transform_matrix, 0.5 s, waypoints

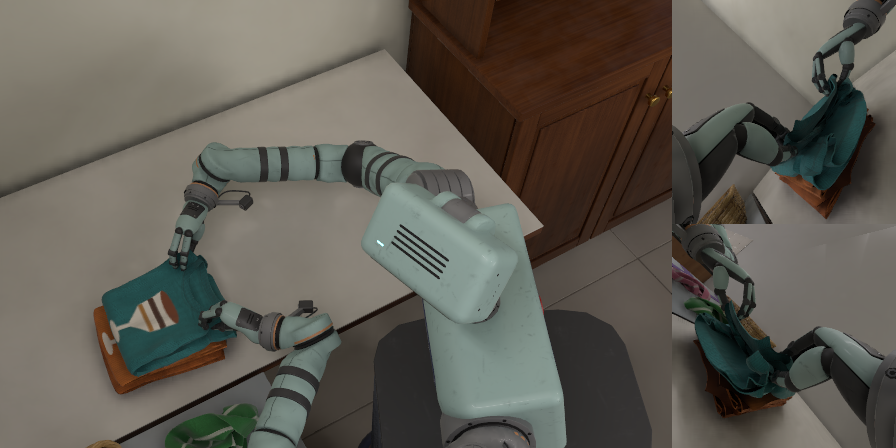R 548 -282 86, 27 63 -73, 29 67 68, 4, tips 13 30 104, 19 46 105, 3 47 106. L 490 -150 85, 64 -22 -73, -69 24 -68, 1, tips 13 -33 104, 18 -46 105, 3 -47 104. Base. Camera 329 569 1331, -5 -60 -80, -100 7 1
right matrix: -0.916 0.293 0.273 0.548 0.400 0.668 0.627 -0.282 0.001 0.684 -0.730 0.086; gripper: 0.004; thumb: 0.013 0.030 0.104; index: 0.019 0.046 0.105; middle: 0.003 0.047 0.106
left matrix: -0.321 -0.694 0.644 0.490 -0.947 0.236 -0.218 -0.150 0.000 -0.680 -0.733 0.085; gripper: 0.001; thumb: 0.013 -0.033 0.104; index: 0.018 -0.046 0.105; middle: 0.003 -0.047 0.104
base: 0.000 0.000 0.000

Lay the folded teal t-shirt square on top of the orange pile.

right matrix: -0.914 0.300 0.273 0.548 0.406 0.671 0.621 -0.277 0.003 0.678 -0.735 0.093; gripper: 0.018; thumb: 0.013 0.023 0.105; index: 0.018 0.056 0.105; middle: 0.003 0.055 0.105
left matrix: -0.322 -0.697 0.641 0.490 -0.947 0.238 -0.216 -0.150 -0.002 -0.676 -0.737 0.084; gripper: 0.000; thumb: 0.014 -0.043 0.100; index: 0.017 -0.039 0.103; middle: 0.003 -0.045 0.104
